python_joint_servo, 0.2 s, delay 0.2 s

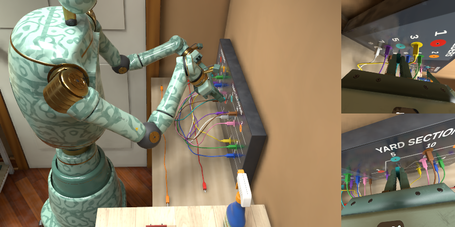R joints 53 3 -43 97 41 -118 -93, 605 -46 224, 71 -4 -70, -7 -100 -1, 11. L joints 30 13 7 86 83 -79 -146, 625 234 146, 67 -62 -41, -3 -57 82, 11. Torso joints 327. Base. Camera 257 -1037 1026, 11 74 -66, 99 -12 4
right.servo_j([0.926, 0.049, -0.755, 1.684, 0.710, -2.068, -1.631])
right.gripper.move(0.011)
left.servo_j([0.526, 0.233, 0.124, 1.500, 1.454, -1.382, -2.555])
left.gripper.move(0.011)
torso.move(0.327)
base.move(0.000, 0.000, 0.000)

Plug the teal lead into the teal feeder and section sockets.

right.servo_j([0.951, 0.047, -0.761, 1.639, 0.705, -2.031, -1.646])
right.gripper.move(0.000)
left.servo_j([0.555, 0.233, 0.117, 1.466, 1.451, -1.378, -2.562])
left.gripper.move(0.000)
